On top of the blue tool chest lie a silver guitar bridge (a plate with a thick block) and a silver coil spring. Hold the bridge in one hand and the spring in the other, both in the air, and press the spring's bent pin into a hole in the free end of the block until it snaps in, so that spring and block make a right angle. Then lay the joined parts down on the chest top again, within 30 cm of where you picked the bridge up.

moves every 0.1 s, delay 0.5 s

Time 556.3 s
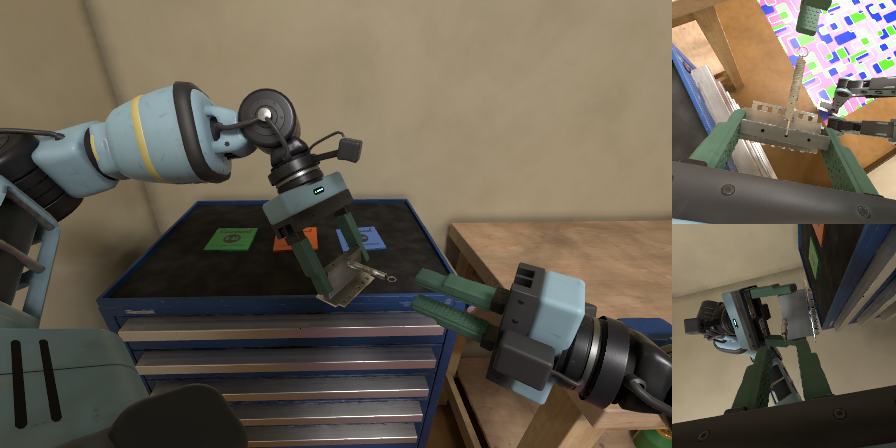C528 R525554309422505562504600497025e581602221 L502561327544583466439500421074e405529330

L490502511499483501500
L490503511500482501500
L490503512500482501500
L490502511499482501500
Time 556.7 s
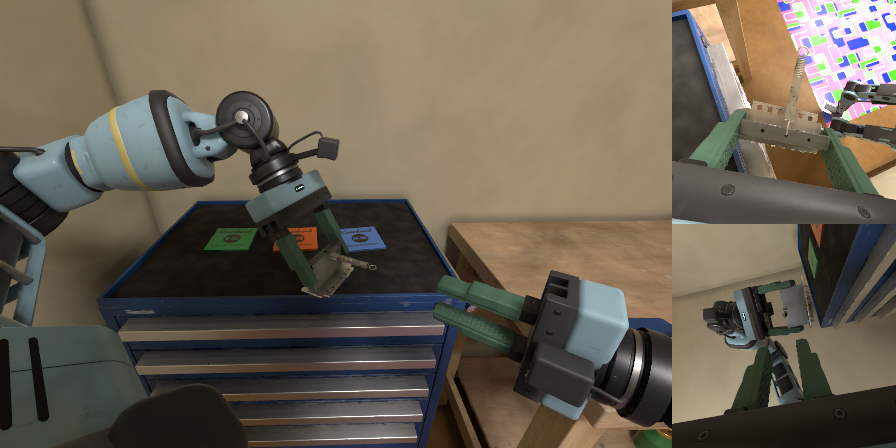C528 R528554306422505562504600497025e583603218 L497563332547584473452499412074e399534328

L489503511499482501500
L489503511500483501500
L489502511500482501500
L489502511499482501500
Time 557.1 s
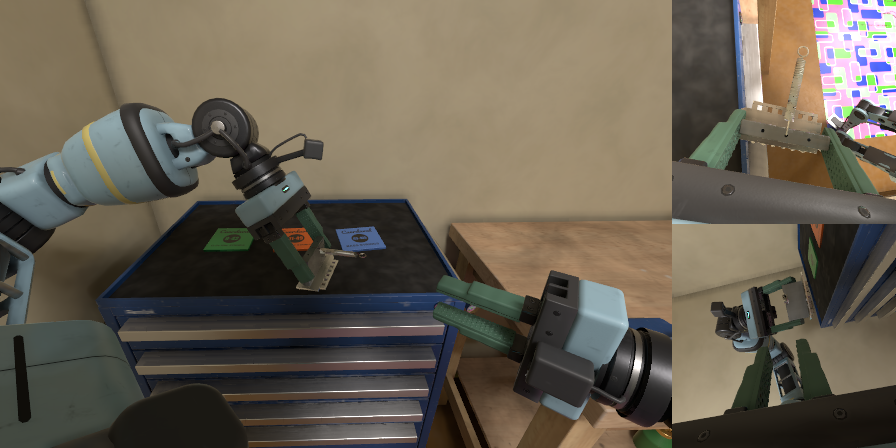C528 R528554306421505562504600497025e583603218 L492564337552584486477498403074e394540326

L489502511499482501500
L489503512500482501500
L489503511500483501500
L489503510499483501500
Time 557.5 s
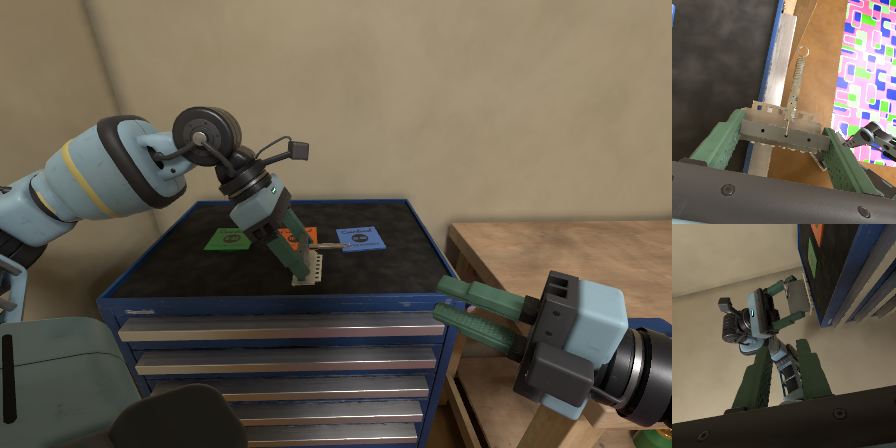C528 R528554306421505562504600497025e583603218 L488566342552585499504496400074e391546323

L488502511499482501500
L488502511500482501500
L488503510500482501500
L488503510499482501500e498499499
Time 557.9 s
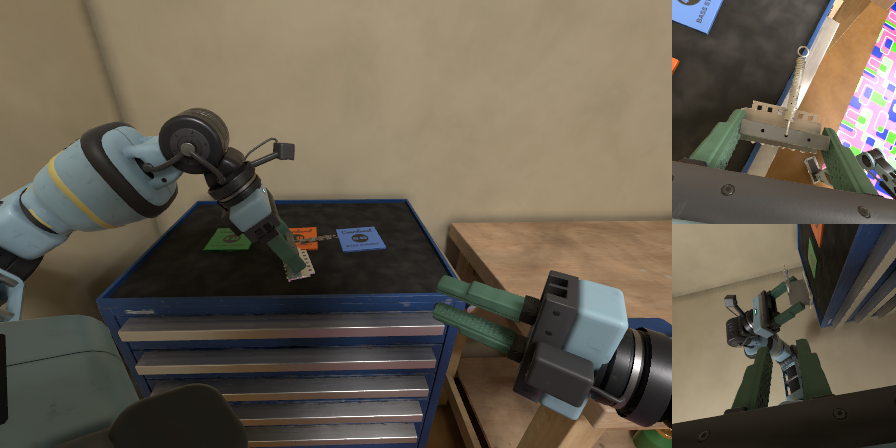C528 R528554306421505562504600497025e583603218 L483567347549586512531496405074e389550322

L488502511499482501500e498497499
L488503510500482502500
L488503510500482502500
L488502510500483501500
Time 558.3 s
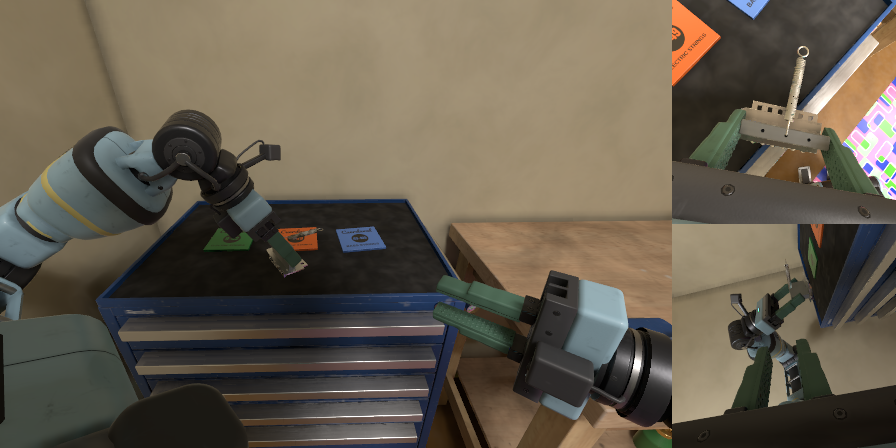C528 R528554306421505562504600497025e583603218 L478569352543587524556496417074e388553321

L488502510499483501500
L487503509499482501500
L487503510500482501500
L487503509500482501500
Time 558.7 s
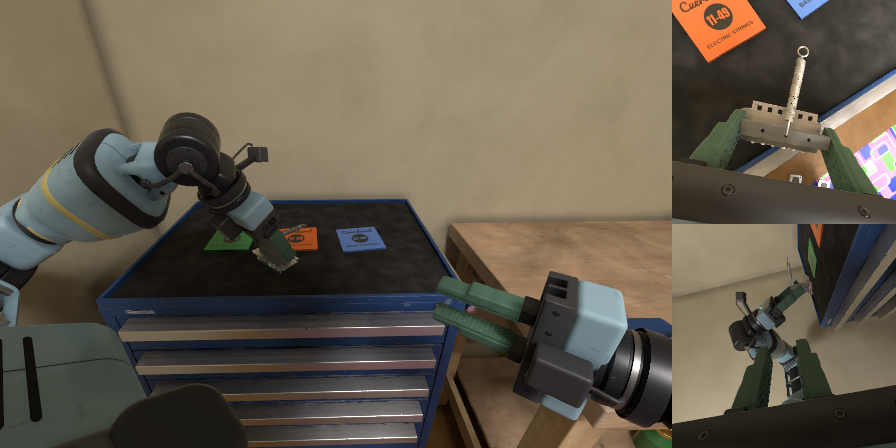C527 R529553308421505561504600497025e585602220 L473570357532588534577496437074e388552320

L488502509499482501500
L488503509499482501500
L488508509500483502500
L489513507500485501500
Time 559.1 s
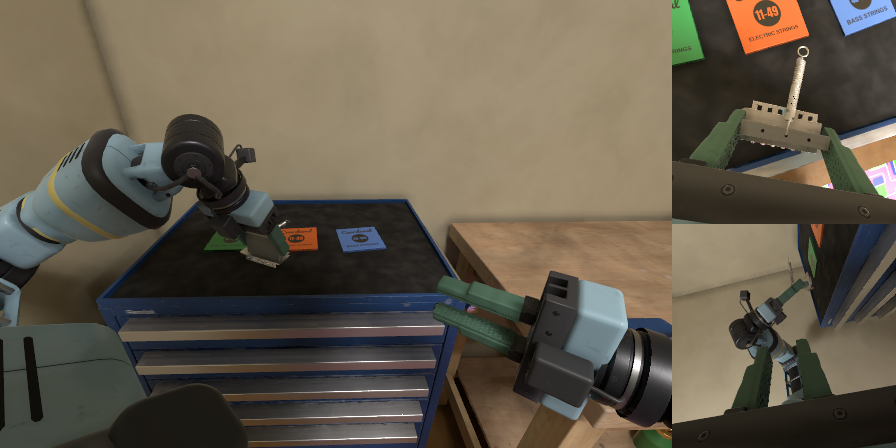C527 R529553308421505561504600497025e585602220 L467571362520589540591497460074e388552320

L492520505500490501500
L496525503500494500500
L498524501500497500500
L499518500
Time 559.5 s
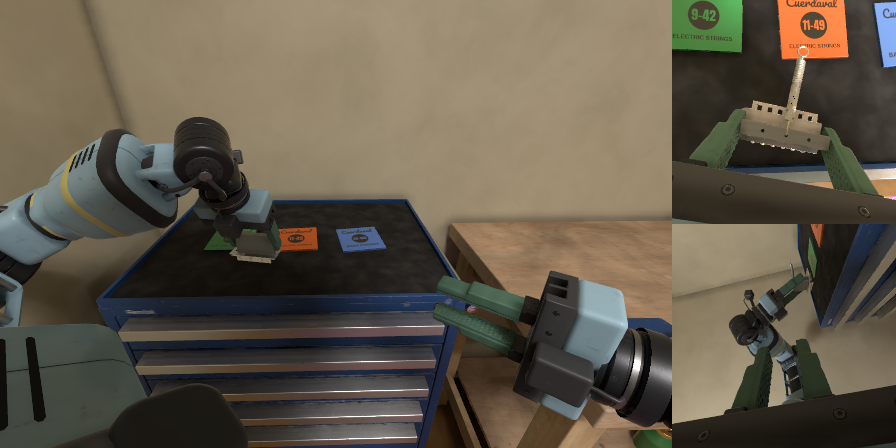C527 R529553308421505561504600497025e585602220 L462573366507590543599499486074e389551321

L500511500
L501506500
hold
hold
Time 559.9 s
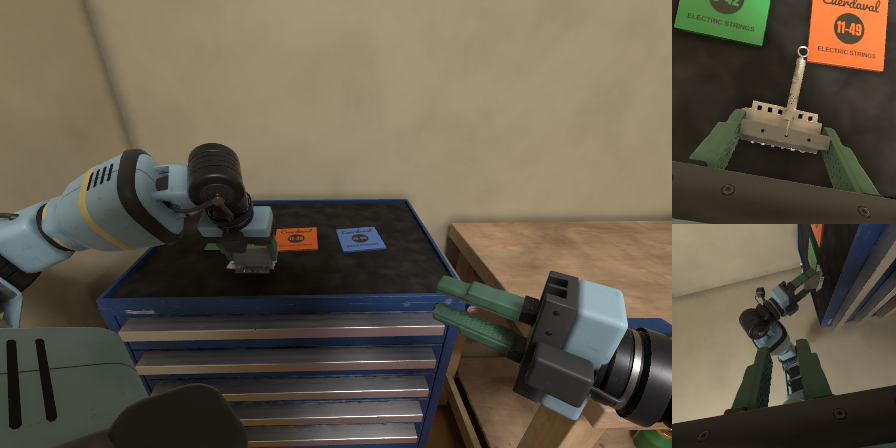C527 R529553308421505561504600497025e585602220 L459583368500590543600500500074e388552321

L500501499
hold
R500502500
hold
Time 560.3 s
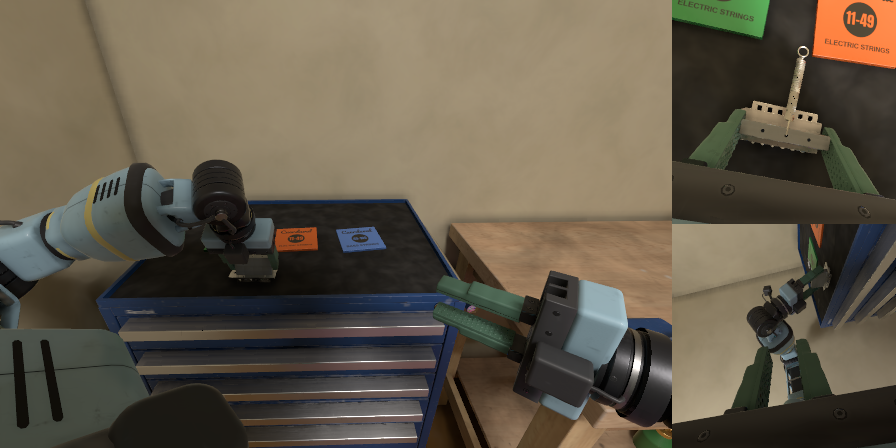C527 R529553308421505561504600497025e585602220 L459587368500590544600500500074e388554320

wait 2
L500502500499500500522
hold
L500500500
hold
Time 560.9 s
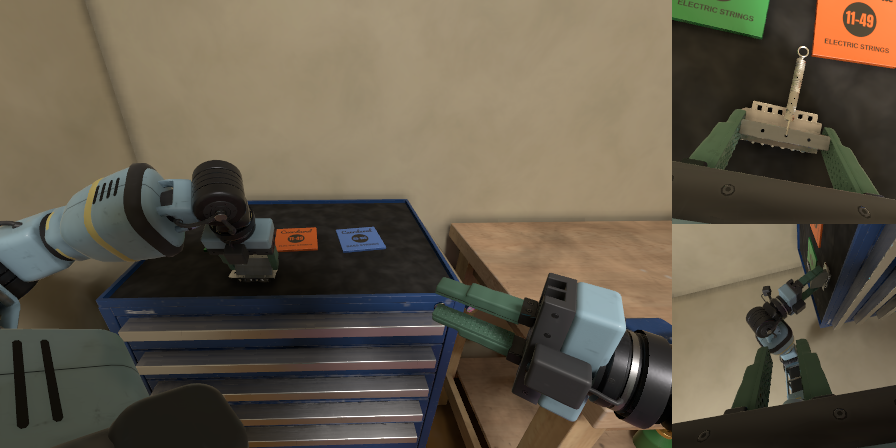C527 R529554308421505561504600497025e585602219 L459587368500590544600500500074e388554320

L500498499
L500495498
L500488496
L500477493
